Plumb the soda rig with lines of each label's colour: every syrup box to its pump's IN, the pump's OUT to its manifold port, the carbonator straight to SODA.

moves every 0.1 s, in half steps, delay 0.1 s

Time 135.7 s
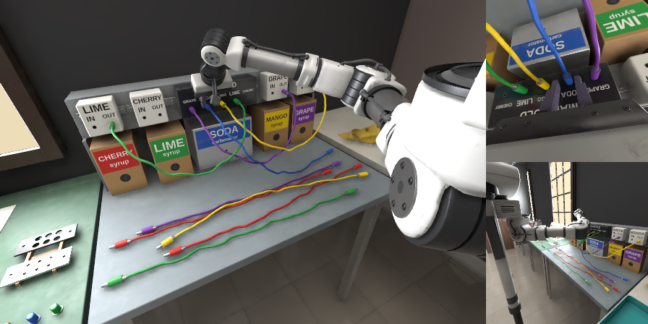C532 R471555435474577559408500460029e570534381

R627498488491554499500e557488483
R640506494491560499500e558494482
R645520493491562499500e567492476
R644526494491558499500e572472469
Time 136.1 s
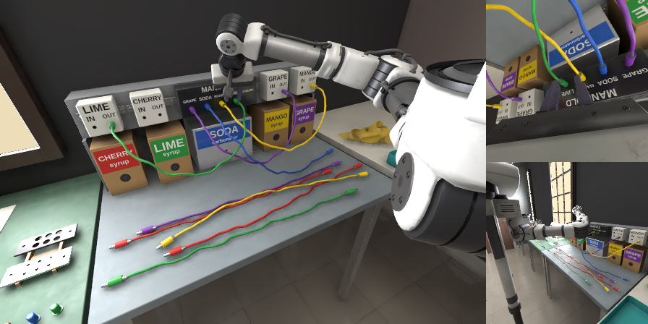C532 R494552432495579561400499492029e581530378

R644534494491554499500e579452459
R640536494492550502500e579462455
R637544492492546502500e577470451
R634548492492542502500e572490452
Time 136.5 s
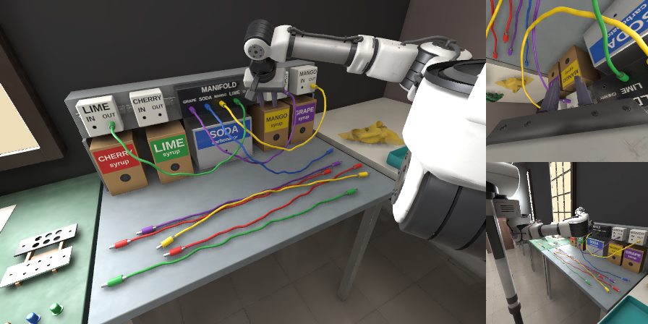C532 R522558430517582554405500530029e596524371

R631552493493536503500e571508449
R629556491492532504500e569530448
R625560494492530504500e565536447
R622564496493526503500e562540445
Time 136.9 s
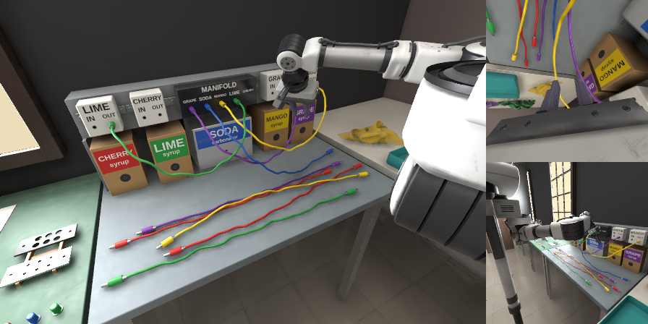C532 R546567429527585545414499551029e611525361

R617570502495522504500e553538447
R615576513495520504500e545542451
R607580527494516505500e532540464
R599582539494514505500e517550475
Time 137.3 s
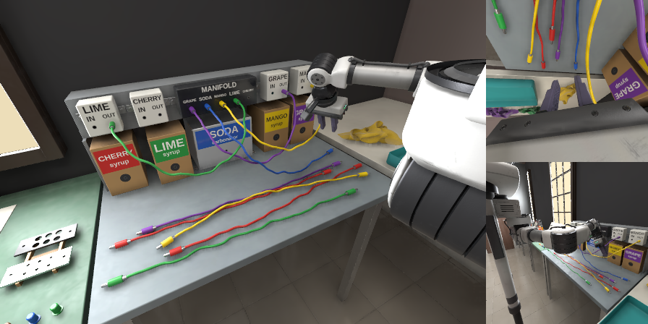C532 R573582429532588535426500567029e622533350

R590584549495510504500e505560489
R580582560497508505500e492554504
R558580578497504505500e474544528
R531560596498502503500e451528554
